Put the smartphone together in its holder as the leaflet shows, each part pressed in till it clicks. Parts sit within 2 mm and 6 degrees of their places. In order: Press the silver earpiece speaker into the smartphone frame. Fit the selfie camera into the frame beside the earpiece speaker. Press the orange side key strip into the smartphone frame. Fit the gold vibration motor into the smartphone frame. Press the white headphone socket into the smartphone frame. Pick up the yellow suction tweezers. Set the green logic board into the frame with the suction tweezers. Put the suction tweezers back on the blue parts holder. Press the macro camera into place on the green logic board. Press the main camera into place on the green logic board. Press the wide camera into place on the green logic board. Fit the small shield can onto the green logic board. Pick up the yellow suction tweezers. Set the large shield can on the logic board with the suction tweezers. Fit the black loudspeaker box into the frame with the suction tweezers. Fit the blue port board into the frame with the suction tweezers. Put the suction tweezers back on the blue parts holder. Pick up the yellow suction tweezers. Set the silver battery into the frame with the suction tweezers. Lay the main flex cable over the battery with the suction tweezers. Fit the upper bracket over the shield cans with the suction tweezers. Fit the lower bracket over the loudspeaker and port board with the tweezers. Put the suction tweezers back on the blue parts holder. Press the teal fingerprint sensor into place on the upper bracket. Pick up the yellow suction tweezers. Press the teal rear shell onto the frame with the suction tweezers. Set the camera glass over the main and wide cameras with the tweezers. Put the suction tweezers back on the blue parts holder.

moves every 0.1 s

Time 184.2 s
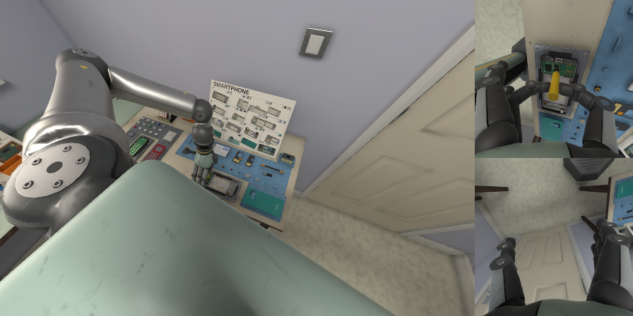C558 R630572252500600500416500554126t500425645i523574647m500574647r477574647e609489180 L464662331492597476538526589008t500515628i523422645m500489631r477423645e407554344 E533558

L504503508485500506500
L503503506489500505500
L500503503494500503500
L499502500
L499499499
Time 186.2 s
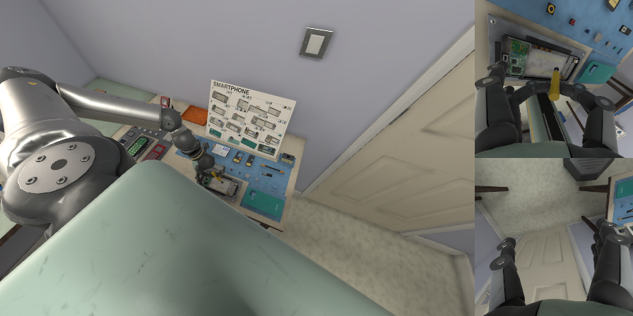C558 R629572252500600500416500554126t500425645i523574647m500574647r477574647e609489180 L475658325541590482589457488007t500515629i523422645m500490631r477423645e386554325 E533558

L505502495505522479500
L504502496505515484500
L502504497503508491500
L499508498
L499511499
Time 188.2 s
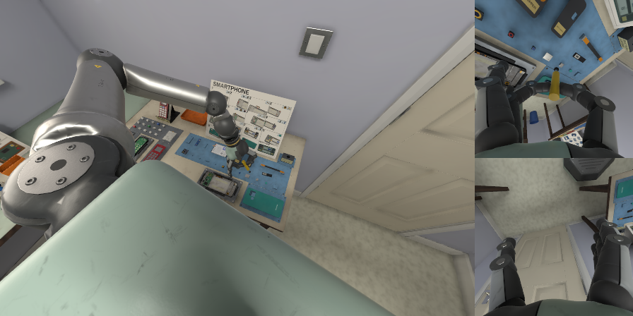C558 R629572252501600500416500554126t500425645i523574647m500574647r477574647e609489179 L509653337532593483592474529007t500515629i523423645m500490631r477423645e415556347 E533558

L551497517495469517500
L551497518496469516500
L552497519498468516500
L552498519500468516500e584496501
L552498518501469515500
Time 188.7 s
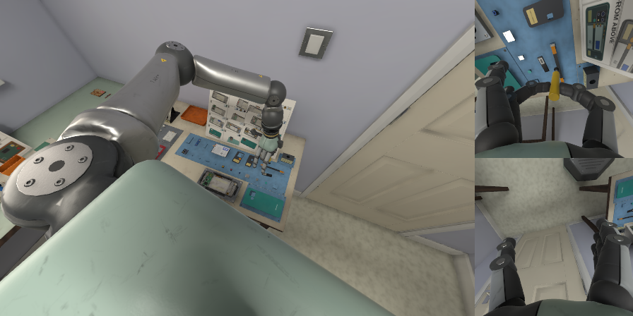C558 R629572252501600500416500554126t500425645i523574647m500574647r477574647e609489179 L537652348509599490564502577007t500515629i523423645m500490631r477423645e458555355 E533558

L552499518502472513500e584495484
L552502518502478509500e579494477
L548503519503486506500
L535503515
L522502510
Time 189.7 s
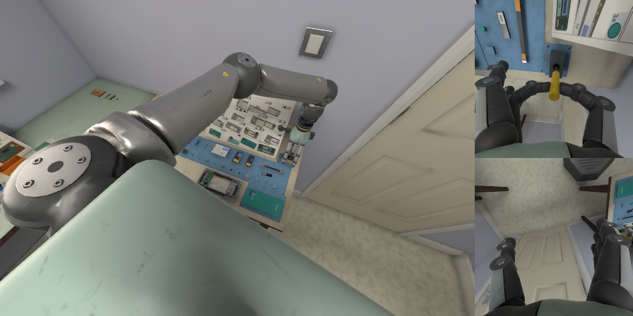C558 R629572252500600500416500554126t500425645i523574647m500574647r477574647e608489179 L563654358499600494539506592007t500515629i523423645m500490631r477423645e499555342 E533558

hold
hold
L497499500
hold
hold
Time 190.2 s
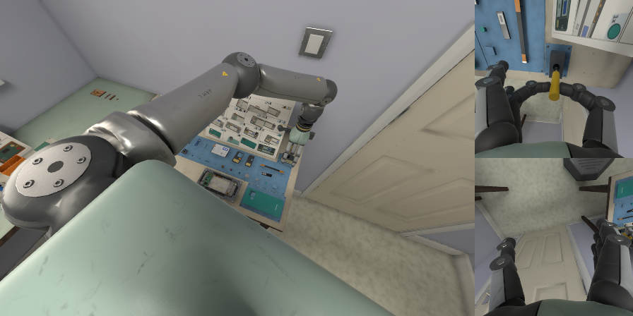C558 R629572252500600500416500554126t500425645i523574647m500574647r477574647e608489179 L562654358499600494539506592007t500515629i523423645m500490631r477423645e498555342 E533558

L498499499
hold
L498501499
L498503500
L498507500
L498510499
L498512499
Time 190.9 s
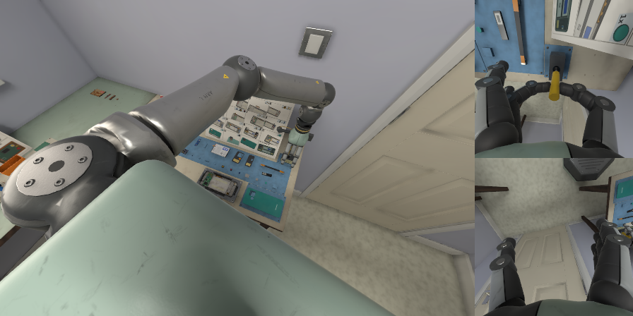C558 R629572252500600500416500554126t500425645i523574647m500574647r477574647e608489179 L562657358498600494539506592007t500515629i523423645m500490631r477423645e499557341 E533558

L499511499
L499510499
L498508499
L498507499
L498506499
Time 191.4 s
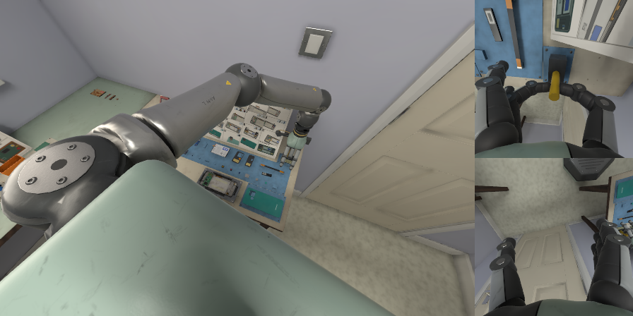C558 R629572252500600500416500554126t500425645i523574647m500574647r477574647e608489179 L562663358499600494539506592007t500515629i523423645m500490631r477423645e500560340 E533558

L499505499
L499504500
hold
L498500500
hold
hold
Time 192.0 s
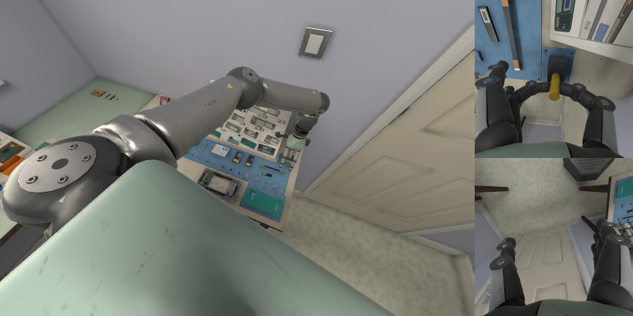C558 R629572252500600500416500554126t500425645i523574647m500574647r477574647e608489179 L562665358499600494539506592007t500515629i523423645m500490631r477423645e500562340 E533558

Lt500489493m500518488
Lt500501500m500501500
Lm500500501
Lt500501500m500499500
hold
Lt500501500i500498499m500499499r500498499
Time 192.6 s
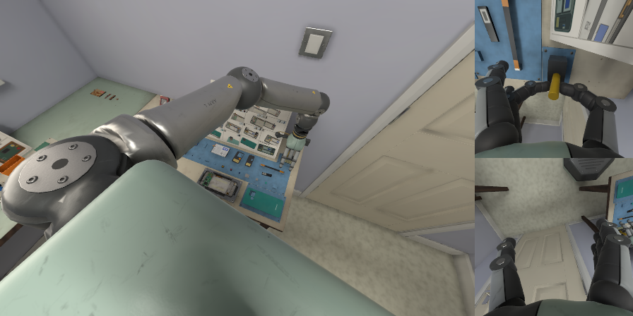C558 R629572252500600500416500554126t500425645i523574647m500574647r477574647e608489179 L562665358499600494539506592011t500517629i523423645m500488632r477423645e500562340 E533558

Lt500505500i500495498m500495499r500495498
Lt500509501i500486493m500490499r500485492
Lt500509500i500486492m500490499r500485492
Lt500504500i500483489m500494500r500486492
Lt500500499i500488491m500498500r500489492
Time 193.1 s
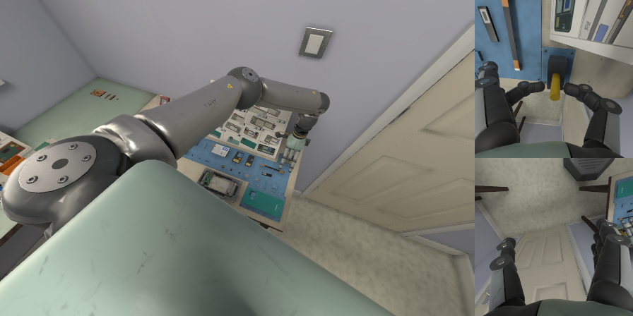C558 R629572252500600500416500554126t500425645i523574647m500574647r477574647e608489179 L562665358499600494539506592028t500524629i523408638m500478630r477408637e500562340 E533558

Lt500498500i500490492m500501500r500491493
Lm500501500r500493494
hold
Li500497498
hold
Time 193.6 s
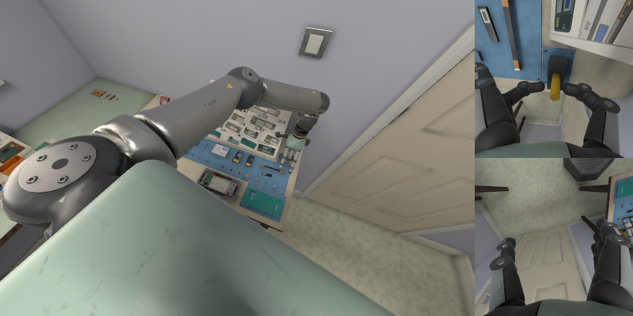C558 R629572252500600500416500554126t500425645i523574647m500574647r477574647e608489179 L562665358499600494539506592026t500523629i523399631m500479631r477398630e500562340 E533558

Li500498498
L498493499
L498482499
L497472499t500497500m500503500
L495467497t500495500m500505500
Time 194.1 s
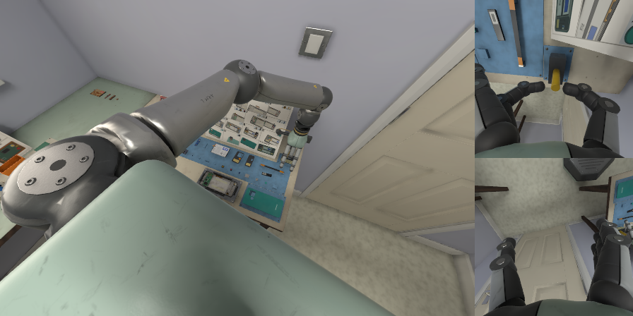C558 R629572252500600500416500554126t500425645i523574647m500574647r477574647e608489179 L562658358499600494539506592025t500522629i523397629m500479631r477398630e498557342 E533558

L486473492499500500500
L472485484t500496500m500505500e473482517
L459498479500505500500t500501500m500501500e464484519
L451505477500514499500t500496497i500502502m500508496r500502502
L450510479500524499500t500501500i500500501m500501500r500499500
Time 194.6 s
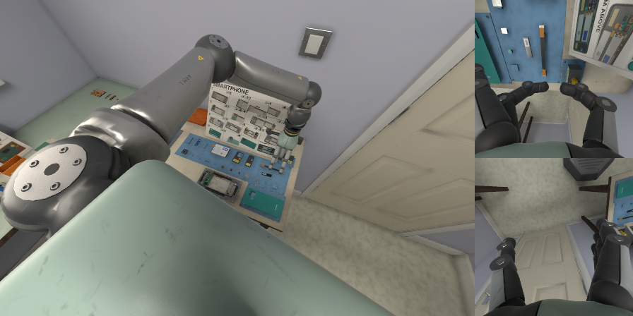C558 R629572252500600500416500554126t500425645i523574647m500574647r477574647e608489179 L549652351499600494544506590016t500518629i523397629m500485630r477398629e481549351 E533558

L455512483500533498500t500500499m500501500
L460514487500538498500t500494497i500502501m500508496r500503502e470503508
L464514490500538498500t500498501i500500499m500498501r500500499e473505507
L465515491501538498500t500499501i500498498r500498498e476502505
L464515491501539499500i500498498r500496496
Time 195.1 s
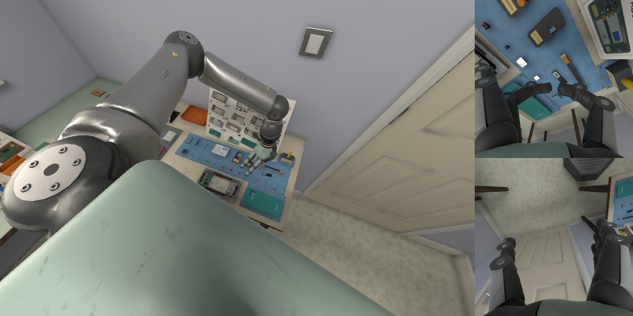C558 R629572252500600500416500554126t500425645i523574647m500574647r477574647e609489179 L525660343500600496592502539009t500515628i523402633m500488629r477402633e464549355 E533558

L464514490501538499500
L464515490501538499500i500497498r500496496
L465514492501536499500i500497498r500496496e473510501
L468513494501530499500i500496496r500496496e469517500
L472513497501522499500i500497497
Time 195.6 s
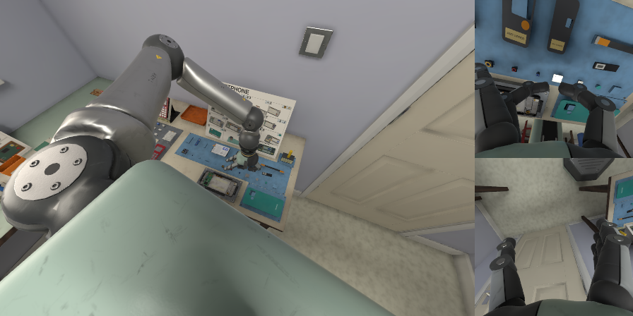C558 R629571252500600500416500554126t500425645i523574647m500574647r477574647e609489179 L507667338500600499596499473013t500516629i523400631m500485630r477402633e450553356 E533558

L476512502500512500500i500497497
L484509503500505500500i500497498
L492504502r500496496
L498500500i500497497
Li500498498
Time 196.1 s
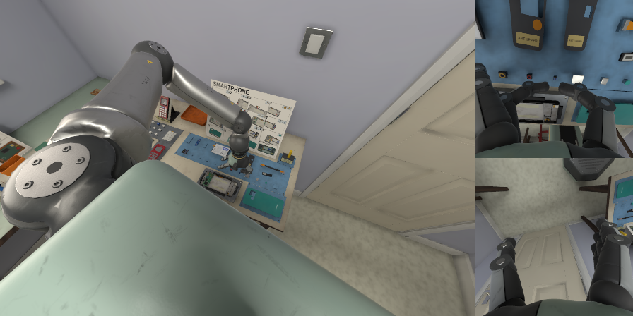C558 R629571252500600500416500554126t500425645i523574647m500574647r477574647e609489179 L500672339501600499592499462013t500516629i523399630m500485630r477402633e444555355 E533558

hold
Lr500496496
hold
L500499500
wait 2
Lr500496496
hold
L499500499
L500505499
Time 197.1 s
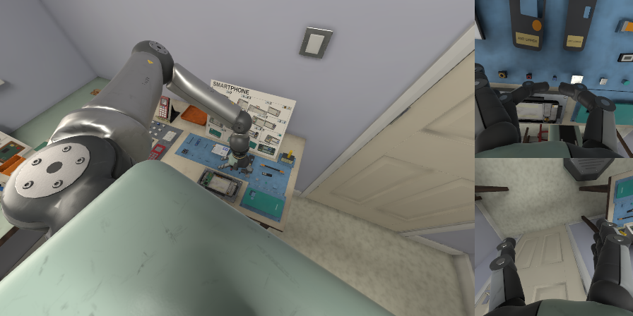C558 R629571252500600500416500554126t500425645i523574647m500574647r477574647e609489179 L500672339501600499592499462013t500516629i523397629m500485630r477403634e444555355 E533558

L500511499r500496497
L499510499
L499507499
L499504499r500496496
L499503499r500496497
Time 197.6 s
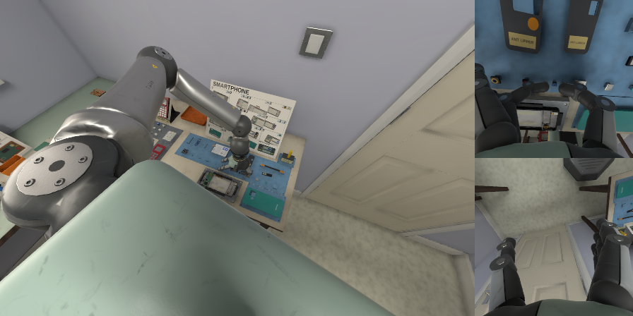C558 R629571252500600500416500554126t500425645i523574647m500574647r477574647e609489179 L500676339500600499592499462013t500516629i523397629m500485630r477400632e445558355 E533558

hold
hold
Lt500498500m500501500
Lt500495500m500505500
hold
Lt500496500m500505500
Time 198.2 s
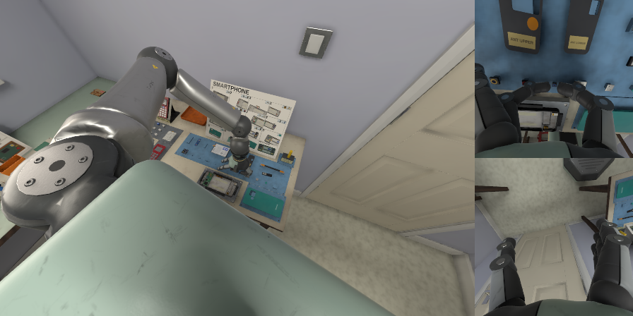C558 R629571252500600500416500554126t500425645i523574647m500574647r477574647e609489179 L500676339500600499592499462009t500514629i523397629m500487630r477397629e445558355 E533558

Lt500496500m500505500
Lm500505500
Lt500496500m500505500
Lt500500499m500501499
Lt500498498i500503503m500504497r500503503
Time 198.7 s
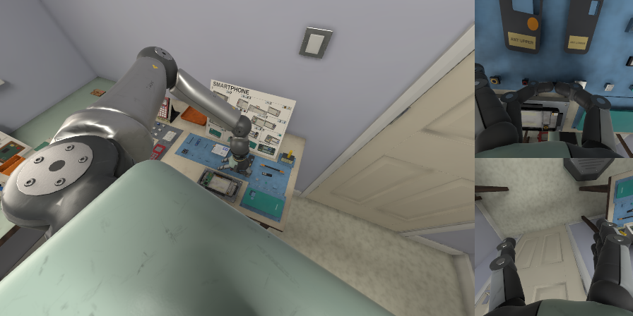C558 R629571252500600500416500554126t500425645i523574647m500574647r477574647e609489179 L500676339501600499592499462001t500511630i523397629m500492632r477397629e445558355 E533558

Lt500498497i500506505m500505496r500506505
Lt500497498m500506497
Li500506505r500506505
Li500506505r500506505
Li500507505r500506505
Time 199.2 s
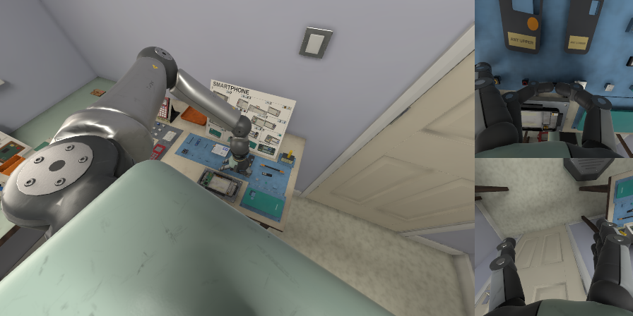C558 R629571252500600500416500554126t500425645i523574647m500574647r477574647e609489179 L500676339500600499592499462001t500511629i523404635m500492631r477404635e445558355 E533558

hold
hold
L499495499i500503502
L498489499i500504503
L493482499
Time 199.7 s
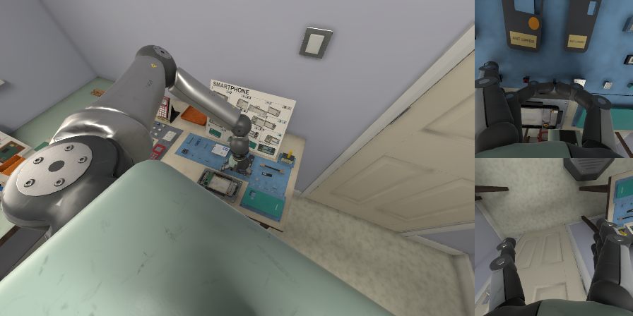C558 R629571252500600500416500554126t500425645i523574647m500574647r477574647e609489179 L500674339501600499592499462001t500511629i523411640m500492631r477409639e444557355 E533558

L484479497i500502501
L470482494i500498499e464495495
L457488493e449501490
L449494492i500499499e445501485
L447499491i500498499e443505479
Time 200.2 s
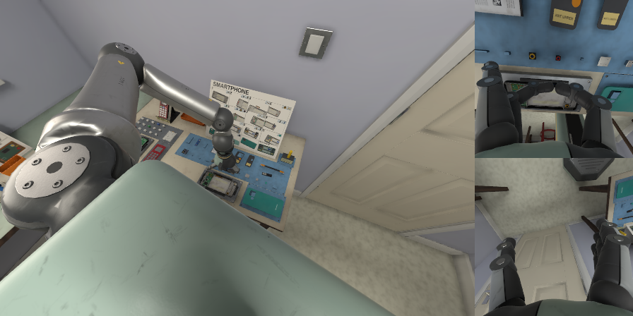C558 R629572252500600500416500554126t500425645i523574647m500574647r477574647e609489179 L483667336501600499592499462001t500511629i523411640m500492631r477409639e423554351 E533558

L449502491e445506475
L456504492i500501500e455503476
L467506494i500501500e466503480
L478507496e478506485
L489504498i500503502e490505492
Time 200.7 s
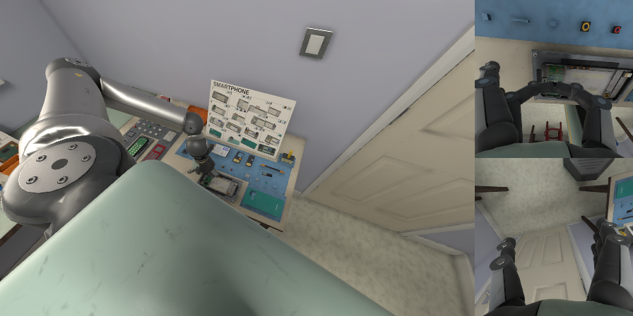C558 R629572252500600500416500554126t500425645i523574647m500574647r477574647e609489180 L464669332501600499592499462001t500511629i523412640m500492631r477409639e401557339 E533558

Li500505503
hold
Li500502501
L500500499
L500505499i500501500
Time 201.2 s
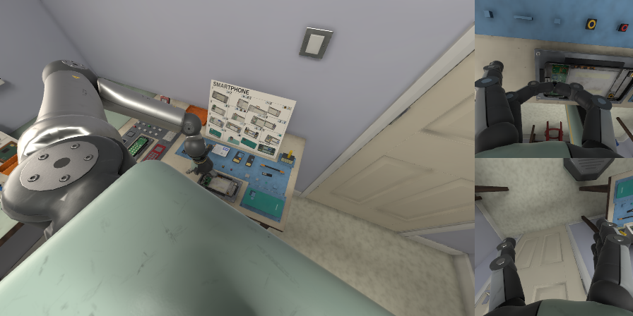C558 R629572252500600500416500554126t500425645i523574647m500574647r477574647e609489179 L462670332501600499592499462001t500511629i523416642m500492631r477409639e400557338 E533558

L500510499
L500510499
L500507499
L500504499
L499502499
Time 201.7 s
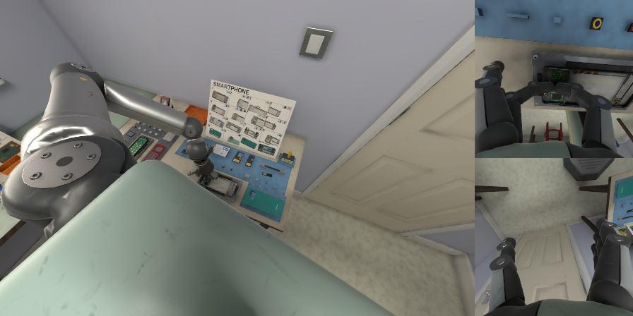C558 R629572252500600500416500554126t500425645i523574647m500574647r477574647e609489179 L462674332501600499592499462001t500511629i523417643m500492631r477409639e401559339 E533558

L499501499
hold
hold
hold
Lt500498499m500503498
Lt500501500m500501500
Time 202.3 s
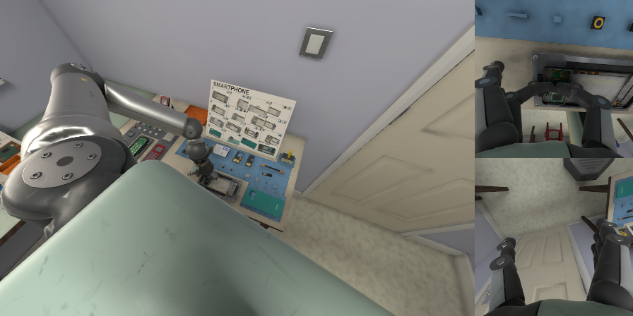C558 R629572252500600500416500554126t500425645i523574647m500574647r477574647e609489179 L462675332501600499592499462001t500511629i523417643m500492631r477409639e402559339 E533558

Lm500499500
hold
Lt500502500i500498499m500497500r500499499
Lt500505500i500489494m500494500r500494495
Lt500504500i500487492r500495496
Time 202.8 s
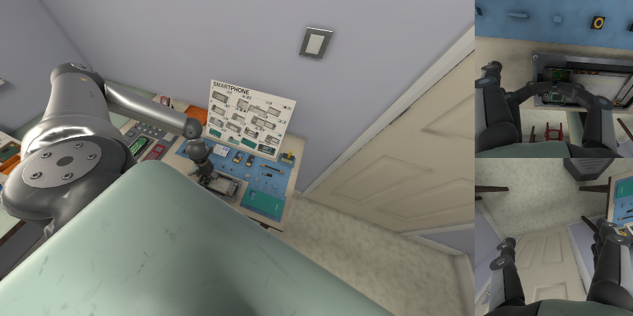C558 R629572252500600500416500554126t500425645i523574647m500574647r477574647e609489179 L462675332501600499592499462007t500514629i523411640m500489631r477409639e402559339 E533558

Li500487491
Li500491493m500497500r500495496
hold
Li500497498m500498500
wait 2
Lm500498501
